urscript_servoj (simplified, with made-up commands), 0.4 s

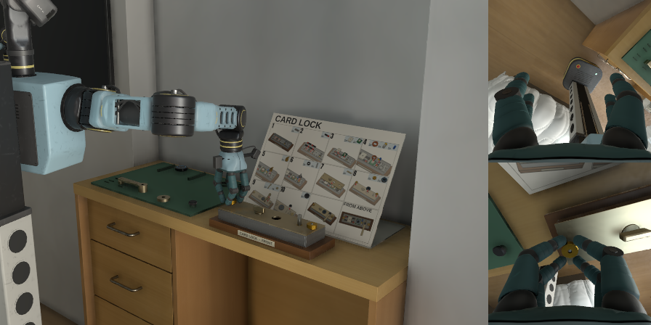R joints 73 113 -84 123 -90 79 -53, 290 -477 74, 0 0 -100, -46 -89 0, 9, tips 18 -12 131, 19 13 131, -19 13 131, -19 -13 131. L joints 132 86 -99 134 -64 111 -15, 299 301 257, 0 0 -100, 39 -92 0, 112, tips 19 66 131, 19 -66 131, -19 -66 131, -19 66 131. Torso joints 653. Base. Camera -1067 -1218 613, 85 44 -27, 46 -89 0
right: servoj([1.2784, 1.9779, -1.4669, 2.1449, -1.5662, 1.3740, -0.9178])
right: rq_move(235)
right: set_thumb([0.018, -0.012, 0.131])
right: set_index([0.019, 0.013, 0.131])
right: set_middle([-0.019, 0.013, 0.131])
right: set_ring([-0.019, -0.013, 0.131])
left: servoj([2.3058, 1.5038, -1.7302, 2.3416, -1.1187, 1.9361, -0.2541])
left: rq_move(0)
left: set_thumb([0.019, 0.066, 0.131])
left: set_index([0.019, -0.066, 0.131])
left: set_middle([-0.019, -0.066, 0.131])
left: set_ring([-0.019, 0.066, 0.131])
set_torso([0.653])
set_base([0.000, 0.000, 0.0000])

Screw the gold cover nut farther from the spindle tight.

right: servoj([1.2906, 1.9812, -1.4782, 2.1475, -1.5712, 1.3701, -2.0581])
right: rq_move(236)
right: set_thumb([0.019, -0.012, 0.131])
left: servoj([2.3040, 1.5063, -1.7319, 2.3443, -1.1217, 1.9341, -0.2547])
set_torso([0.654])
set_base([0.000, 0.000, -0.0001])
